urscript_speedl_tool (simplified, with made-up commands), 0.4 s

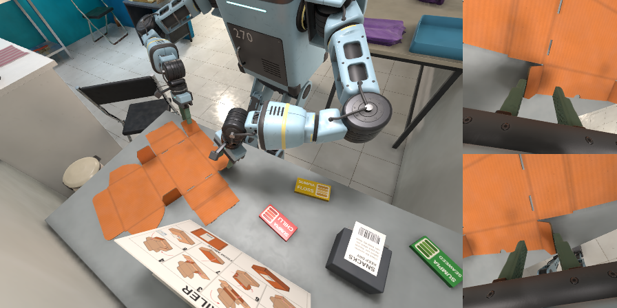R -265 619 666, 1 95 -31, -58 26 77, 44. L -91 620 436, -28 95 10, -59 -25 77, 45. Base. Camera 700, -9 80 59, 99 11 0

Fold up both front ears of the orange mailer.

right: speedl(in_tool([-0.010, -0.113, 0.069, 0.27, 0.01, 0.05]), a=5)
right: rq_move(157)
left: speedl(in_tool([-0.011, 0.112, 0.069, -0.26, 0.01, -0.05]), a=5)
left: rq_move(157)
set_base([0.000, 0.000, 0.000])
